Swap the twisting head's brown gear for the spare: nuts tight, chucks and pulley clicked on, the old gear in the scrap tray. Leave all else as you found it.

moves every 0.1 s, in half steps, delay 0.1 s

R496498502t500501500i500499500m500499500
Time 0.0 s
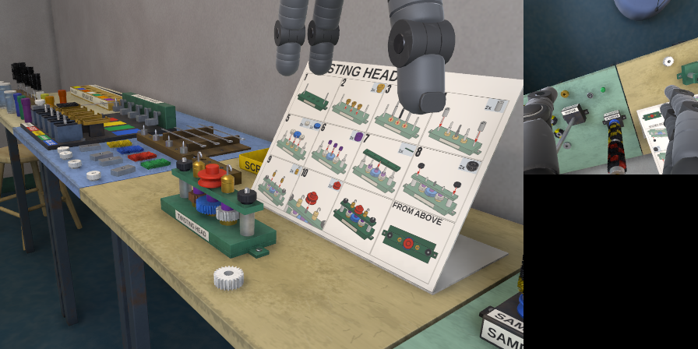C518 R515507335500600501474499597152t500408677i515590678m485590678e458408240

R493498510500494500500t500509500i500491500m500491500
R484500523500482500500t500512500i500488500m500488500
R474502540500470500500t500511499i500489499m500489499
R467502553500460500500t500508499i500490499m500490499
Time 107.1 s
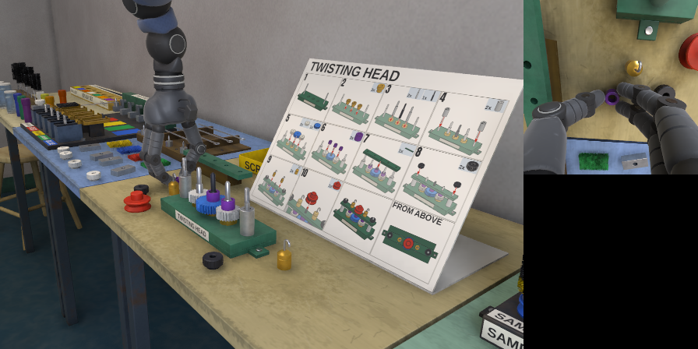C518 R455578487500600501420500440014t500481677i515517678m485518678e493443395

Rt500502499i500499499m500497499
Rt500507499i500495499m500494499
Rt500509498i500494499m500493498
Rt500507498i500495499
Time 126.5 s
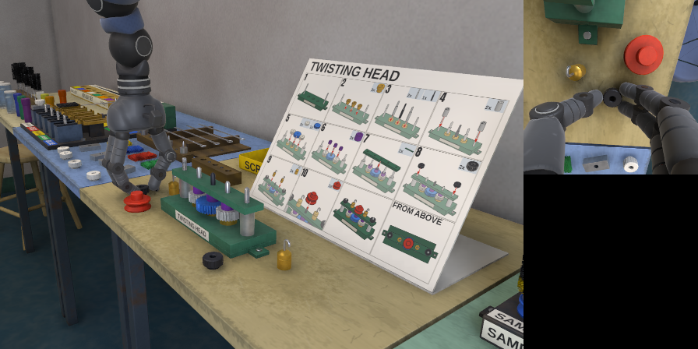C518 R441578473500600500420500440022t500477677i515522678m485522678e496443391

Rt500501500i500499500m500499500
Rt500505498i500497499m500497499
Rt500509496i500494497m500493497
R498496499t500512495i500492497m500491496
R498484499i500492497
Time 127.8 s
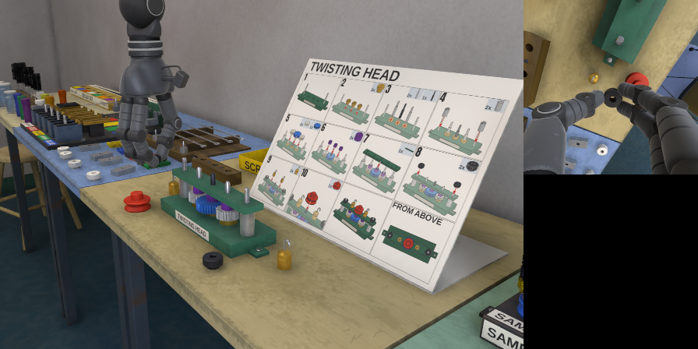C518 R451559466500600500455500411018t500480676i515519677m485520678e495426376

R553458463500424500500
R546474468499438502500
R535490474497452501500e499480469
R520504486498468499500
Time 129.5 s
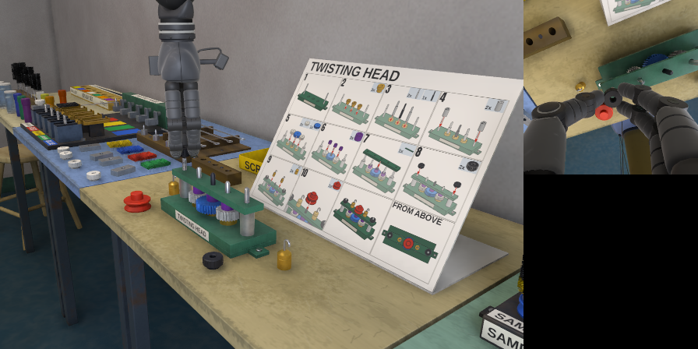C518 R465554456500600500521500402018t500480676i515519677m485520678e495417362

R497510501
R497510501
R497510501
R497510501
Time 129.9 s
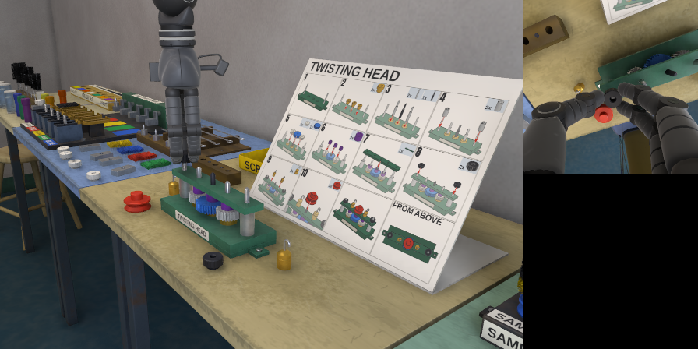C518 R465556456500600500521500402017t500480676i515519677m485520678e495418363

R497510501
R499510502
R499510502
R499510502
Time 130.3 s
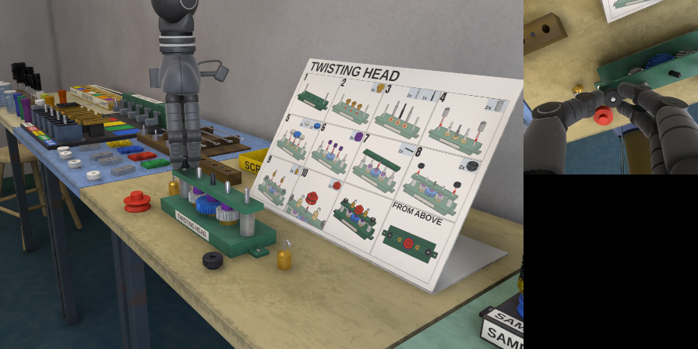C518 R465559456500600500521500402017t500480676i515519677m485520678e496420364

R497498501
hold
hold
hold
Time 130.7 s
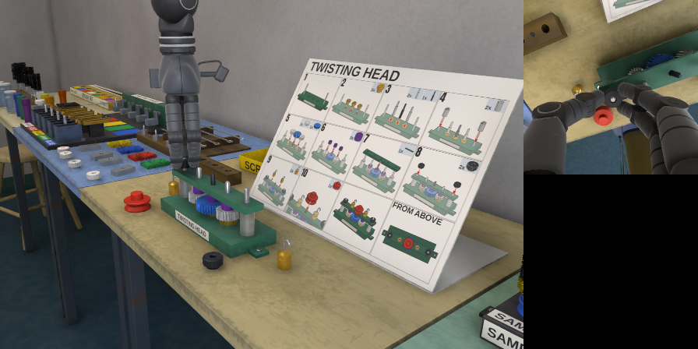C518 R465559456500600500521500402017t500480676i515519677m485520678e496420364

hold
hold
R499498502500522500500t500512496i500490497m500489496
R500498500500544500500
R500500500501560498500
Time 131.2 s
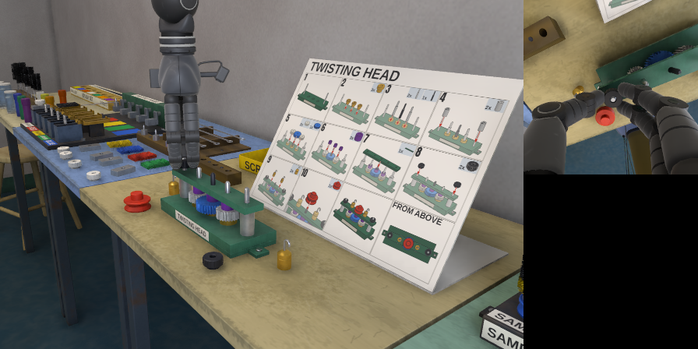C518 R465559456500600500511500401017t500480676i515519677m485520678e497420364

R500498500501566498500e517520498
R500498500501568498500
R500500500500564500500
R497498501500540500500
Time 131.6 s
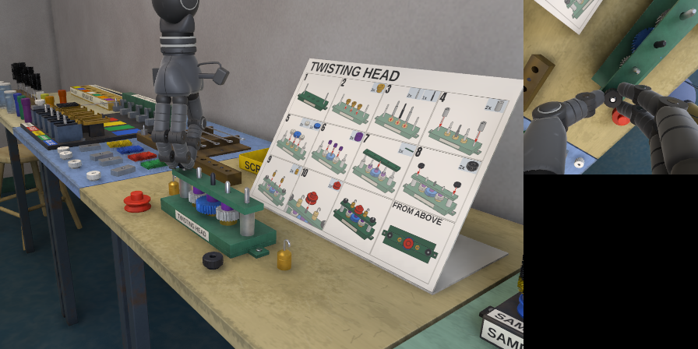C518 R466559456500600500465500406017t500480676i515519677m485520678e500424363

R497498501
R497500501501502498500
Rt500510496i500492497m500490497
R497498501500500500500t500509497i500493498m500492498
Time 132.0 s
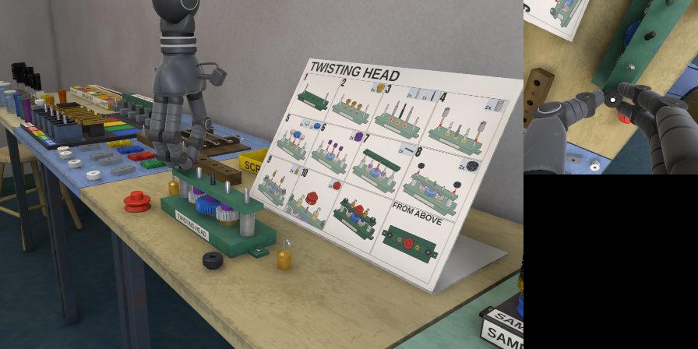C518 R466559456501600500454501411017t500480676i515519677m485520678e502426363

Rt500508497i500494498
hold
Rt500506498i500495499m500494498
R496500491t500502499i500498499m500498499
R496500482t500499500i500501500m500501500e503498486
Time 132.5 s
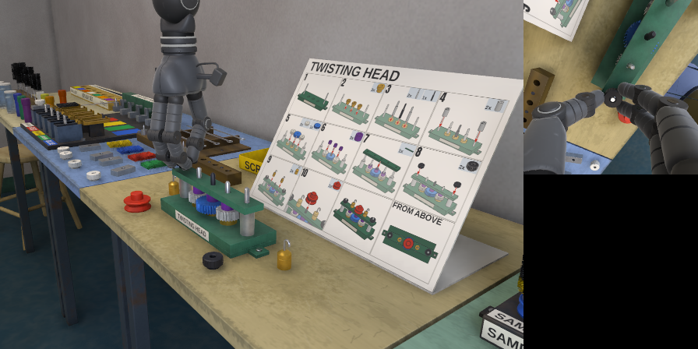C518 R466559456500600500454500411018t500479676i515519678m485520678e502426363

R502500471t500499500i500503500m500503500e507498479
R508500465t500500499i500505500m500505500e510500474
R505502464t500502498i500506500m500506500
R497502464t500503498
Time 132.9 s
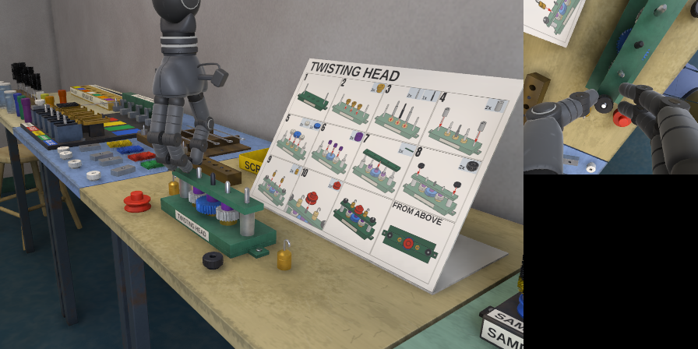C518 R467559451501600501454501411030t500470678i515522677m485523677e503425358

R485500466i500503501
R474500469t500505499
R465500480t500506499
R460498494t500505499
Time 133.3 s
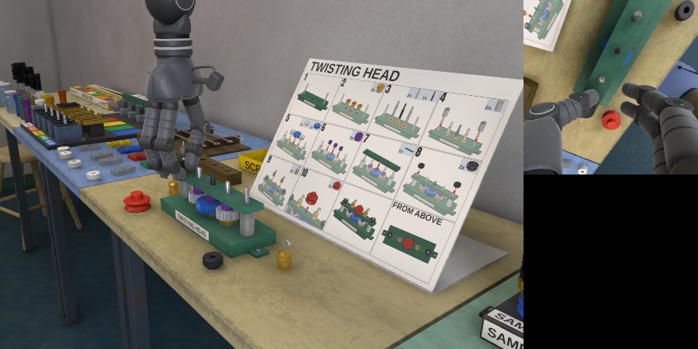C518 R465559444500600501453501412032t500472676i515526678m485526678e505425353

R457498510
R462498522t500499500e486498533
R477500533t500497501
R488498537t500495502
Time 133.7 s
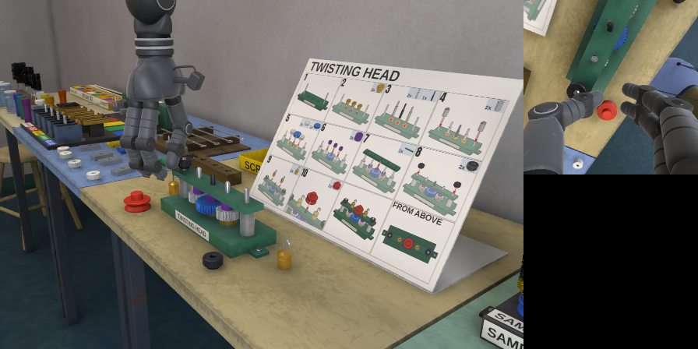C518 R457559446500600500454500411026t500478675i515526678m485526678e503424357

R504498534t500493502
R516498532t500491503
R527500525t500488503
R536500513t500487503
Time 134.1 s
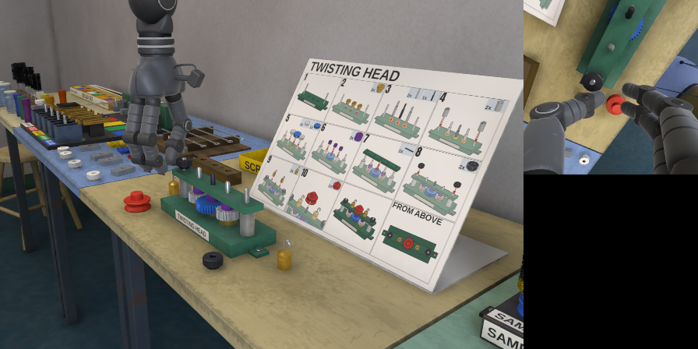C518 R458559453500600500454500411026t500478675i515526678m485526678e501425363

R535500499t500491502
R531500490
R523500483t500500501
R518498480t500503500e506498481
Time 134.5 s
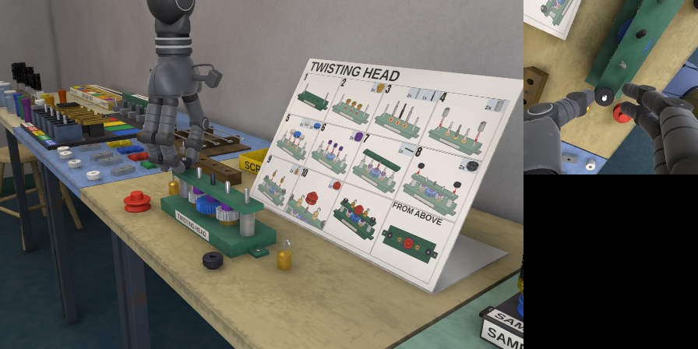C518 R465559453500600500454500411038t500465678i515526678m485526678e502426361

R509498475t500505499e506494478
R502496471t500506499
R493496468t500507498
R481498469t500509498
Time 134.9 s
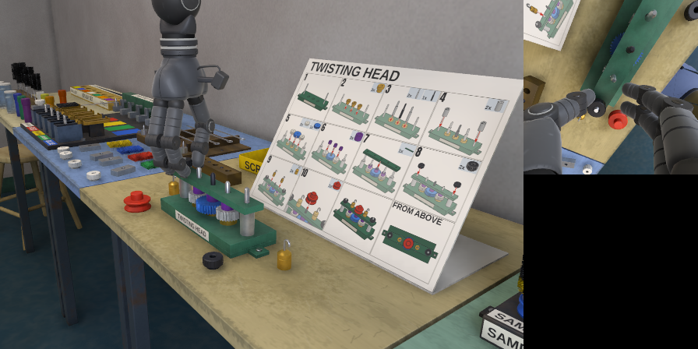C518 R467559448500600500453501411038t500465678i515526678m485526678e504425356

R469498478t500510497
R458496490t500510498
R452496507t500506498
R460498519
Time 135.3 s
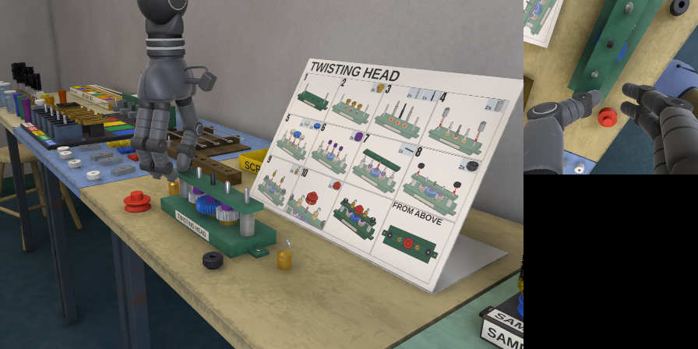C518 R462559443500600500453501412027t500476676i515526678m485526678e504424354

R474500529t500498500
R485500535t500497501
R498498536t500495502e490502526
R511498534t500493503
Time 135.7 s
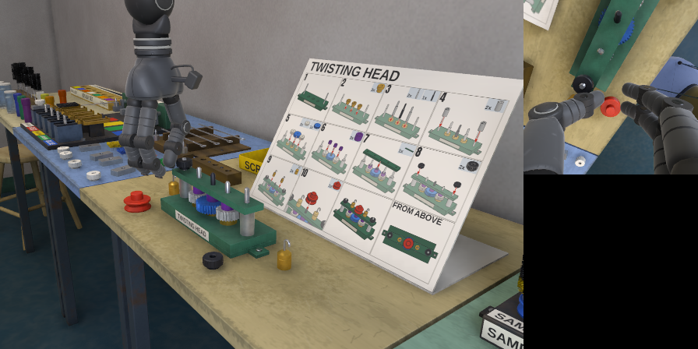C518 R457559449500600500454500411024t500479674i515526678m485526678e502425361

R523498524t500490503
R533498519t500487504
R542500515t500489503
R543500513
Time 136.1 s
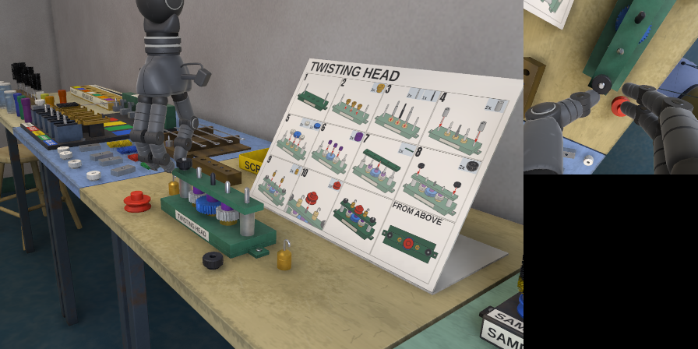C518 R461559455500600500455500411033t500471677i515526678m485526678e501425364

R526500508t500498500
R507498504t500503499
Rt500505499
hold
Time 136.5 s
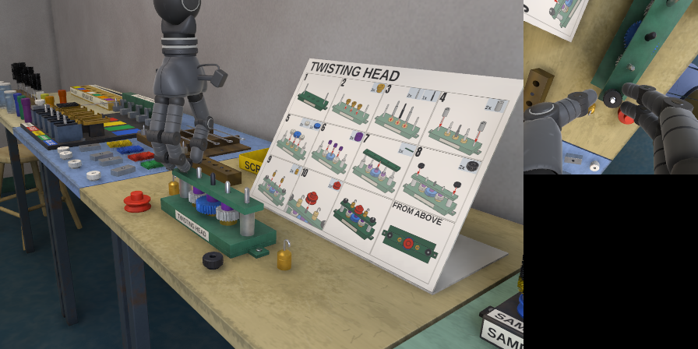C518 R466559456500600500454500411035t500469677i515526678m485526678e502426363

R497498498
R499498486
R500498472
R503498467
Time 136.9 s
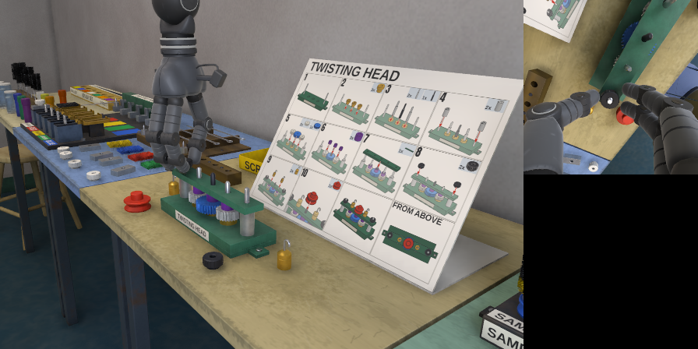C518 R466559454500600500454500411032t500472677i515526678m485526678e502426362

R504498468t500502499e508496474
R500498468t500505498
R489498466t500507498
R477498471t500508498
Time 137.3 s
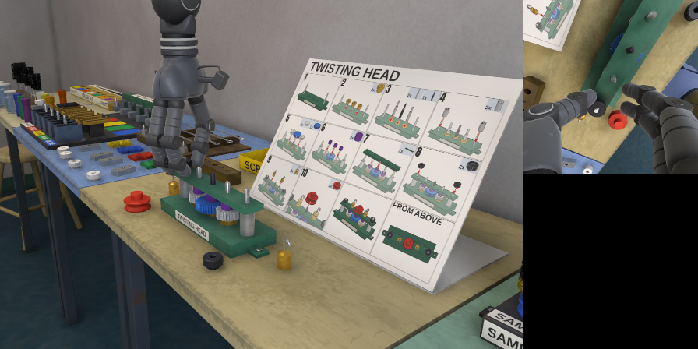C518 R467559448501600501453501412037t500467678i515526678m485526678e504425356

R466498479t500509498
R458498493t500508498
R455498507
R461500520t500501500
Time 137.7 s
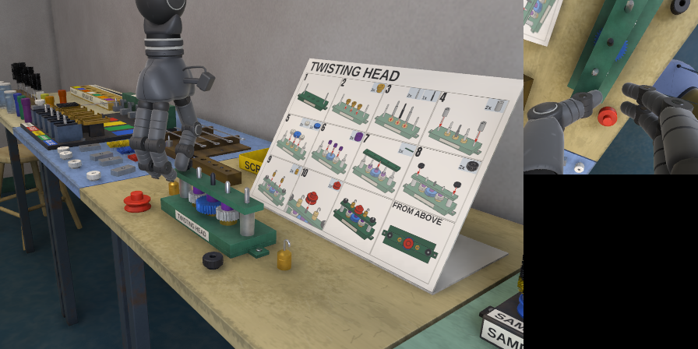C518 R461559444500600501453501412027t500477675i515526678m485526678e504424354

R468498528t500497501
R478498536t500496501e485500535
R489498540t500495501
R506498538
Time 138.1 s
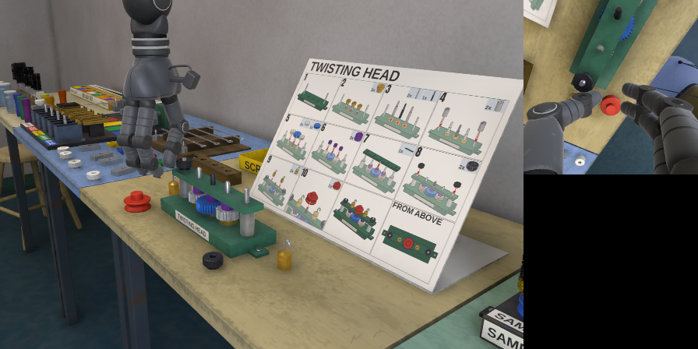C518 R456559450500600500454500411029t500475676i515526678m485526678e501424361

R522498531
R534498517
R537498500
R532498488
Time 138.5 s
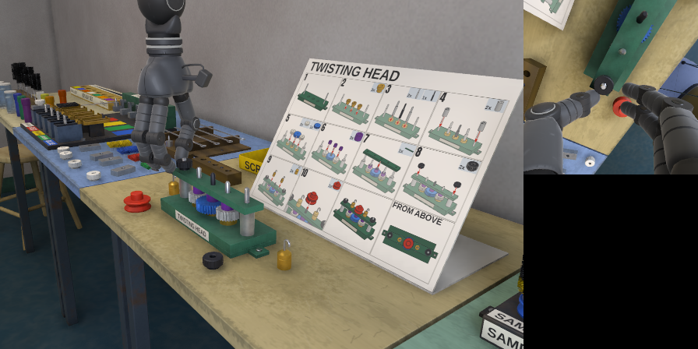C518 R461559455500600500454500411031t500472676i515526678m485526678e500425364

R527498481t500501500
R524498477t500503500
R522498473t500505499e509498473
R513498464t500506499e509496468
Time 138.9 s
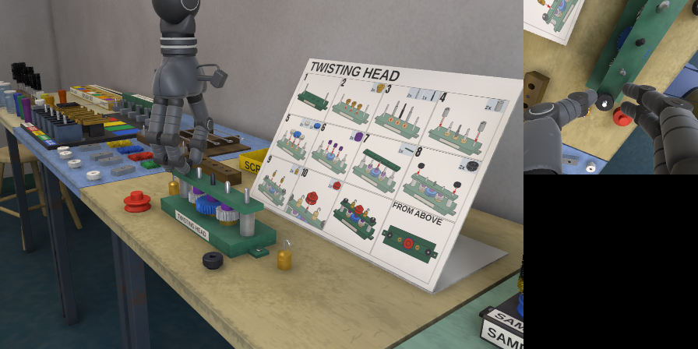C518 R467559452500600500454500411035t500469677i515526678m485526678e503426359

R503498458t500505499e510496466
R483498461
R467500470t500499500
R456500489
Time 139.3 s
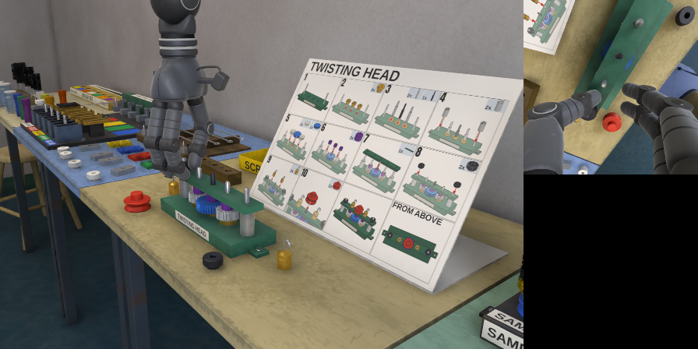C518 R467559444500600501454501411029t500474676i515526678m485526678e504424353

R455498507
R459498520
R465498529
R473500535t500497501
